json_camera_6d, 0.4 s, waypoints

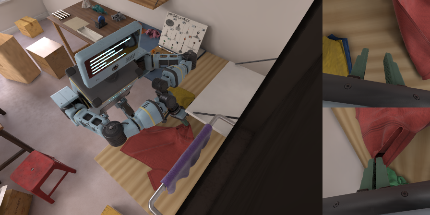R 144 94 1043, 53 62 57, -60 -20 77, 3. L 42 15 1148, 24 69 68, -87 47 -16, 30. Base. Camera 1854, -4 -58 -81
{"right": {"position": [0.144, 0.094, 1.043], "rotation": [-0.595, 0.758, -0.267, -0.601, -0.199, 0.774], "gripper": 0.003}, "left": {"position": [0.042, 0.015, 1.148], "rotation": [0.431, 0.556, -0.711, -0.870, 0.466, -0.162], "gripper": 0.030}, "base": [0.000, 0.000, 0.000]}

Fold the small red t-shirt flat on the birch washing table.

{"right": {"position": [0.137, 0.104, 1.039], "rotation": [-0.601, 0.758, -0.253, -0.599, -0.219, 0.770], "gripper": 0.005}, "left": {"position": [0.042, 0.015, 1.148], "rotation": [0.431, 0.556, -0.711, -0.870, 0.466, -0.163], "gripper": 0.030}, "base": [0.000, 0.000, 0.000]}
